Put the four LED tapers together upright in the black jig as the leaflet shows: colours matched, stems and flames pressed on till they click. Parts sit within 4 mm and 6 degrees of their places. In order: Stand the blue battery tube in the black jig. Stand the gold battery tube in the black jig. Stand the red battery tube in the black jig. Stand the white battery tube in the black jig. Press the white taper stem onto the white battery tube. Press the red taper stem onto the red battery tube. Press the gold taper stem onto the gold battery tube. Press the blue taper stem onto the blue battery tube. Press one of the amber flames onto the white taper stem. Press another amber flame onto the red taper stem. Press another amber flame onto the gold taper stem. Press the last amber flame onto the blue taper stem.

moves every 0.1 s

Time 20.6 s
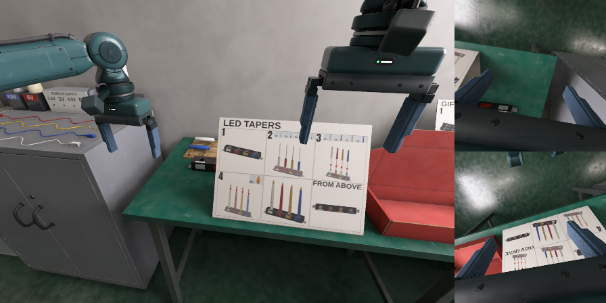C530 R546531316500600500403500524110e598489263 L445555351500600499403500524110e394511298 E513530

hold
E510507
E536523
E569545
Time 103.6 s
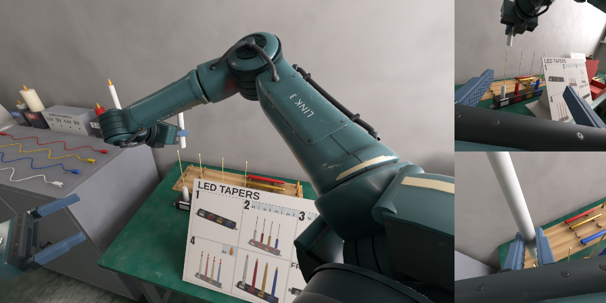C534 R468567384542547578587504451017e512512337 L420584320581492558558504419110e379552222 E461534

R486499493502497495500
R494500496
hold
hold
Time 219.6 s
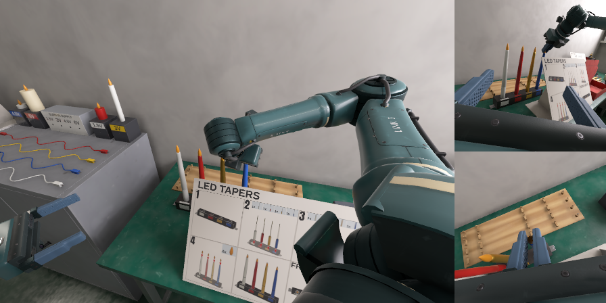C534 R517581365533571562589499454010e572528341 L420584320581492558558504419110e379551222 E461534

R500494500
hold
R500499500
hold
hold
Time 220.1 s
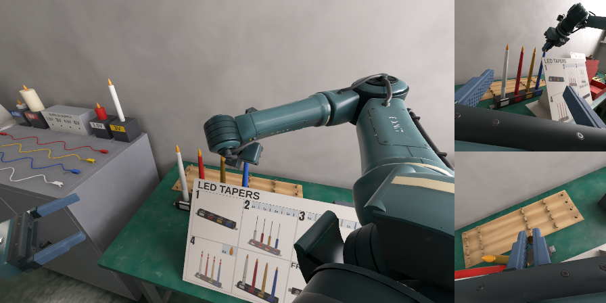C534 R517580366533571562589499454010e572528341 L420584320581492558558504419110e379551223 E461534

hold
R500502500
R500503500
R500504500
R500503500500500500518
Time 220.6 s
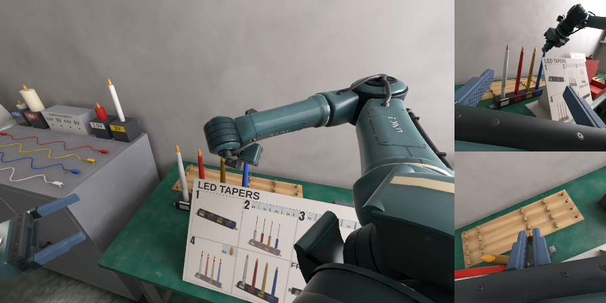C534 R517581366533571562589499454010e572528341 L420584320581492558558504419110e379551223 E461534

R500502500
hold
hold
hold
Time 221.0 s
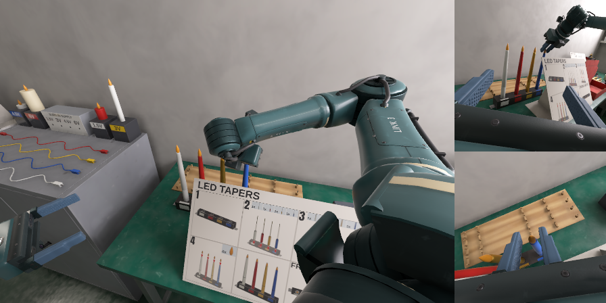C534 R517581366533571562589499454028e572528341 L420584320581492558558504419110e379551223 E461534

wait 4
R498496497
R496491493499500500504
R493483486497500501500
R491476481495500503512e496483499
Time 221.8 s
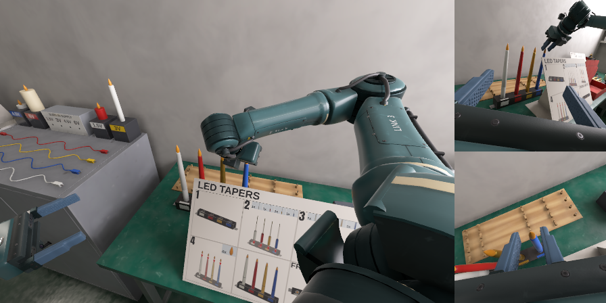C534 R515577363532572561589499454032e571527341 L420584320581492558558504419110e379551223 E461534

R491471479491500505500e500475495
R491469480487500507510e504472491
R491469480485500507500e506477491
R491468481485500507508e505479491
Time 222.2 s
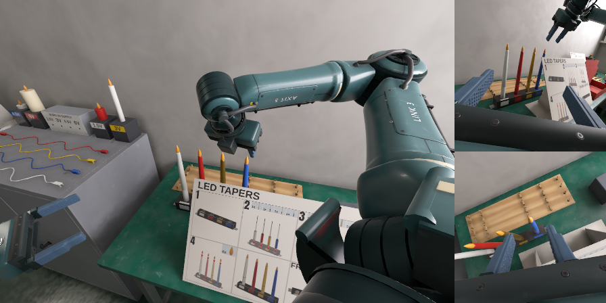C534 R511565354525584548589499454050e572516338 L420584320581492558558504419110e379552223 E461534

R492470482486500507500e504484492
R493473483488500506500
R495481488491500505500
R497489493495500503500
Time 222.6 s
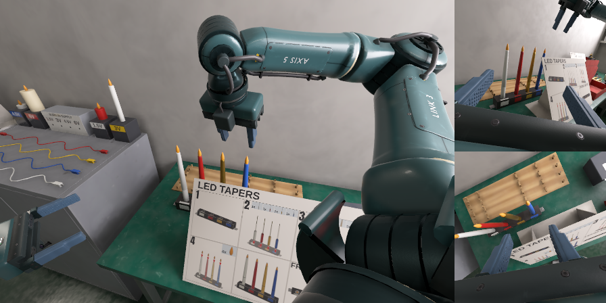C534 R508553347517593533589500454058e573511336 L420584320581492558558504419110e379551223 E461534

R499495497498500501500
R499498499499500500503
hold
hold
